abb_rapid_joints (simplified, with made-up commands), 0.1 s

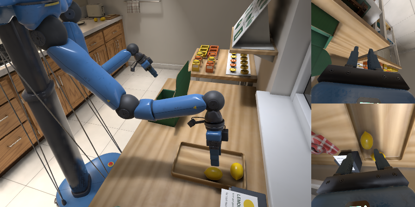R joints 22 34 71 -15 -97 7, 594 -486 123, 2 -29 -96, 53 82 -24, 62. L joints 8 -6 124 5 -84 -7, 503 259 141, 57 0 -82, 0 100 0, 30. Torso joints 707. Base. Camera 306 -951 728, 13 82 -56, 98 -19 -6
T_ROB_R: MoveAbsJ [22.0,33.9,70.9,-15.4,-96.9,6.7], v10, fine, tool0;
T_ROB_R: g_MoveTo 62.4;
T_ROB_L: MoveAbsJ [8.3,-5.6,123.9,4.7,-83.7,-7.4], v10, fine, tool0;
T_ROB_L: g_MoveTo 29.6;
Set_torso [707.0];
Set_base [0.0,0.0,0.0];

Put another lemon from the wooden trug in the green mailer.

T_ROB_R: MoveAbsJ [22.0,34.1,69.0,-15.4,-95.3,7.5], v80, fine, tool0;
T_ROB_L: MoveAbsJ [8.3,-5.5,123.9,4.6,-83.8,-7.3], v10, fine, tool0;
Set_base [0.0,0.1,0.0];
